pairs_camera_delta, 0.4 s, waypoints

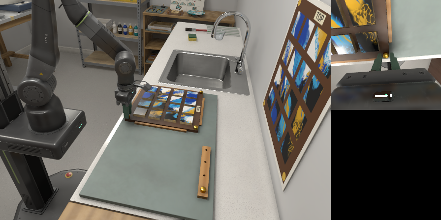R -159 14 988, -5 82 58, -20 56 -81, 23. Base. Camera 642, 5 -81 -58

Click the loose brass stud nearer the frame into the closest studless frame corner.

position x=+0 y=+6 z=+4 | base forward=+0 left=+0 turn_left=+0.0
